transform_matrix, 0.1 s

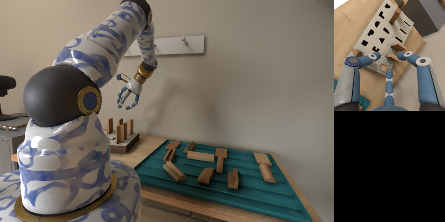R 570 252 213, -13 55 -82, 96 29 5, 45, tips 0 -31 146, 25 15 146, -27 16 146. Base. Camera -145 -261 314, 93 35 -15, 35 -93 3
matrix: -0.266 0.955 -0.131 0.570 0.780 0.293 0.553 0.252 0.567 0.045 -0.823 0.213; gripper: 0.045; thumb: 0.000 -0.031 0.146; index: 0.025 0.015 0.146; middle: -0.027 0.016 0.146
base: 0.000 0.000 0.000

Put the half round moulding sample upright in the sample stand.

matrix: -0.053 0.991 -0.121 0.557 0.858 0.107 0.502 0.188 0.511 -0.078 -0.856 0.203; gripper: 0.040; thumb: 0.000 -0.029 0.146; index: 0.025 0.014 0.146; middle: -0.026 0.015 0.146
